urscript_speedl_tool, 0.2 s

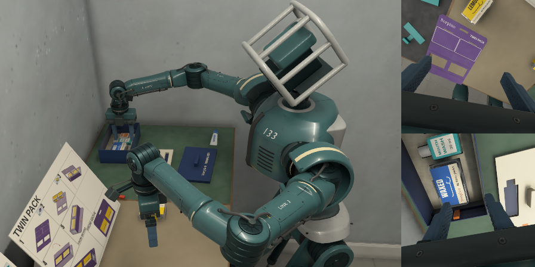R -322 961 1493, 0 100 1, 100 0 -6, 53. L -140 803 832, 0 100 0, -19 0 98, 110. Base. Camera 1061, -1 54 84, 100 2 0

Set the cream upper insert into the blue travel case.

speedl(in_tool([-0.087, 0.203, -0.021, 0.00, 0.00, 0.00]), a=5) # right
rq_move(181) # right
speedl(in_tool([0.000, 0.000, 0.000, 0.00, 0.00, 0.00]), a=5) # left
rq_move(0) # left
set_base([0.000, 0.000, 0.00])
